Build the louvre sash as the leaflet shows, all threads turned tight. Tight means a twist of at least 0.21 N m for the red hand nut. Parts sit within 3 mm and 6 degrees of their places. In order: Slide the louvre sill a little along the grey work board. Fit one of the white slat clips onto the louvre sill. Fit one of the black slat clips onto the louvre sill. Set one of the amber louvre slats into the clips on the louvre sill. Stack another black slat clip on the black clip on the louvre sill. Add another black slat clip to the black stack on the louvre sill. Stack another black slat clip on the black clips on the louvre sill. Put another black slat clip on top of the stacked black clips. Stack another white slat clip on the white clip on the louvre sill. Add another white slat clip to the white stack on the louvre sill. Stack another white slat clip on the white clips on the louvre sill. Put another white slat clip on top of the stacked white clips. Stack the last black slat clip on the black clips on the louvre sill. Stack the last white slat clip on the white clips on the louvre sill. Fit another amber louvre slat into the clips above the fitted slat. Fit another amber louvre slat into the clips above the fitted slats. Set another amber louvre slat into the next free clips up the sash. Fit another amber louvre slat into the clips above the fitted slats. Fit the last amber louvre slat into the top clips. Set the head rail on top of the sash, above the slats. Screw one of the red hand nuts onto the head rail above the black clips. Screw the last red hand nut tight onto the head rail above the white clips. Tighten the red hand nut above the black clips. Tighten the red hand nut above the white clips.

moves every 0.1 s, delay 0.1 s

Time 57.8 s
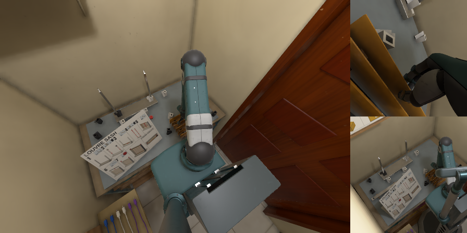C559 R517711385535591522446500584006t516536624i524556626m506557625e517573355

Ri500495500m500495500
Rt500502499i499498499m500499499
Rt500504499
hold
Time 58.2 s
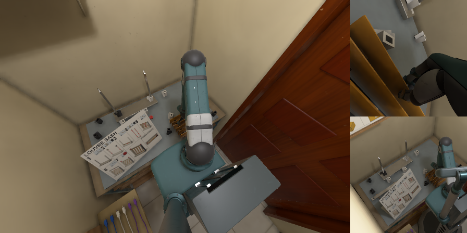C559 R517711385535591522446500584002t515536625i524553626m506553626e517573355

R500500499t500507498i500497499m500497499
R501500498t500506499i500496499
hold
hold
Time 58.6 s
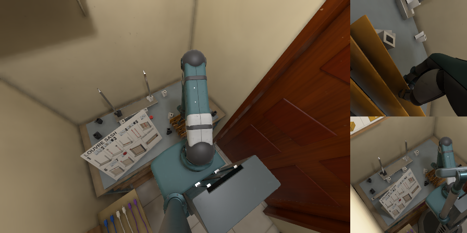C559 R517711384535591522446500584002t515537624i524553626m507554625e517574355

hold
R500485500
R500469500
R497461501500501501500
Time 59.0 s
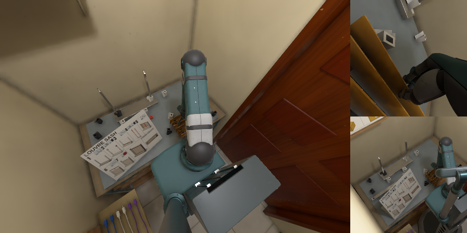C559 R517709384535591522446500584002t515537625i525553626m507554626e517572353

R492463504500502504500
R483474511498506508500
R475485517497510513500
R467492522495516519500
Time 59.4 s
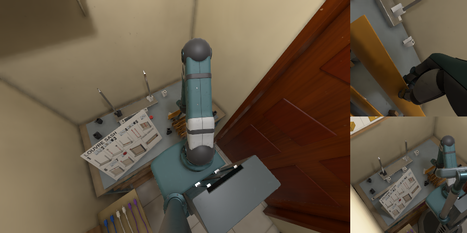C559 R513695386530593520449498586002t515537625i525553626m507554626e516558344

R464494523493521523500
R467497519492522522500t501506498
R474500514492520519500
R482506508494514513500
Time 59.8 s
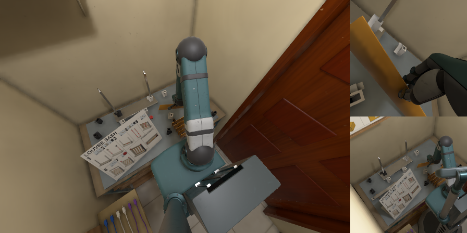C559 R499693394505600506474495597002t515537625i525553626m507554626e511557342

R487512504497507507500
R487519498499501503500
R485524495500497501500
R489528496
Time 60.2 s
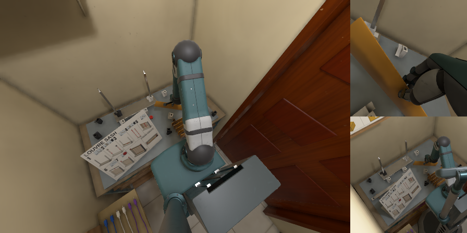C559 R491699395493600500487499599002t516537625i525553626m507554626e507563346

R495529498
R499524499
R500517499
R500508499
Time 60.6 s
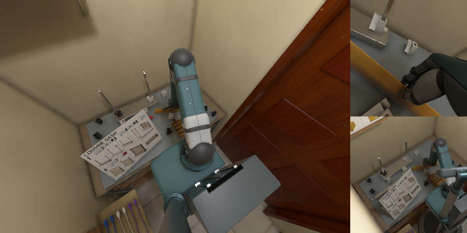C559 R489709395493600500485499599002t516537625i525553626m507553625e505571351

hold
R500501500
hold
R499499500t502508498i498496499
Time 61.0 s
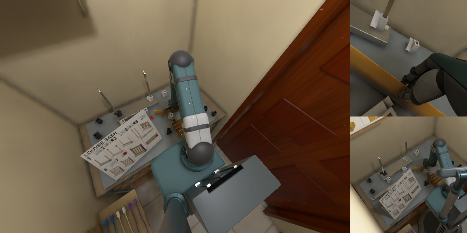C559 R489711395493600501485498599001t516537625i525553626m507554625e504572352

R495487500500499500500t502509497i498495498
R490472501500497500500m499496498
R479457503500494499500
R469449504500492499500
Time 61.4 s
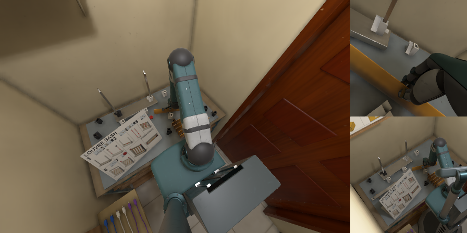C559 R487706395493600500483498599001t516537624i524553626m507554626e504568349

R463445506500490499500
R461443506500490499500m500497499
R460443506500491499500
R460443505500491499500
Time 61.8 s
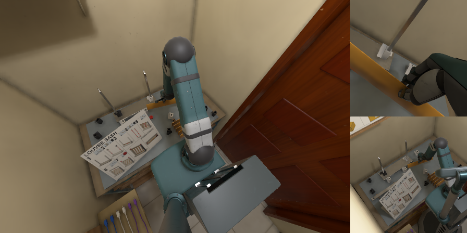C559 R474684397495600500471499596001t516537624i524553626m506553625e501553335

R459444505500491499500
R459444506500492499500
R459444506500492500500
R459445506501492500500
